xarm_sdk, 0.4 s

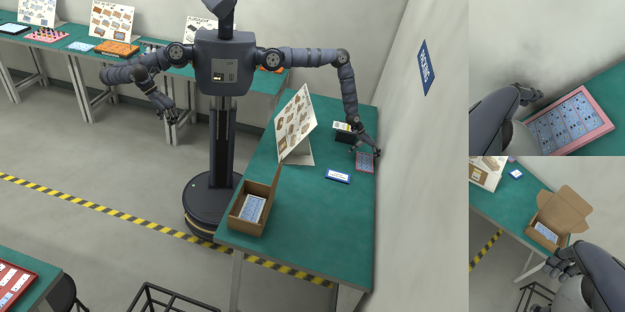R 389 -240 1144, 0 0 -100, 38 93 0, 46, tips 15 16 124, 21 77 126, 4 77 125, -13 77 121, -27 79 109. L 242 755 847, 9 -2 -100, -30 -95 -1, 96, tips 15 23 117, 21 -116 120, 4 -118 119, -13 -118 115, -27 -110 98. Base. Camera 1585 -7 1956, -76 4 -65, 1 100 5
right.set_servo_cartesian([388.8, -239.9, 1143.6, -179.9, 0.2, 157.8])
right.set_gripper_position(406)
right.move_thumb(14.5, 16.2, 124.4)
right.move_index(21.1, 77.0, 125.5)
right.move_middle(4.0, 77.2, 125.0)
right.move_ring(-12.6, 77.5, 121.3)
right.move_little(-27.4, 79.4, 109.5)
left.set_servo_cartesian([241.6, 755.0, 847.2, -179.4, -5.2, -17.5])
left.set_gripper_position(850)
left.move_thumb(14.8, 22.9, 117.1)
left.move_index(21.3, -116.0, 119.6)
left.move_middle(3.8, -117.5, 119.1)
left.move_ring(-12.9, -118.0, 115.3)
left.move_little(-26.9, -110.1, 98.2)
base.move(0.0, 0.0, 0.0)

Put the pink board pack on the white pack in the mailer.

right.set_servo_cartesian([388.9, -240.2, 1143.5, -179.9, 0.2, 157.8])
right.set_gripper_position(405)
right.move_thumb(14.6, 15.9, 124.4)
right.move_ring(-12.6, 77.6, 121.3)
right.move_little(-27.4, 79.5, 109.4)
left.set_servo_cartesian([242.6, 756.2, 839.1, -179.3, -5.2, -17.5])
left.move_thumb(14.4, 23.0, 117.0)
left.move_index(21.7, -120.2, 116.3)
left.move_middle(3.8, -117.6, 119.1)
left.move_ring(-12.8, -118.0, 115.3)
left.move_little(-27.9, -114.2, 95.1)
base.move(-0.1, 0.0, 0.0)
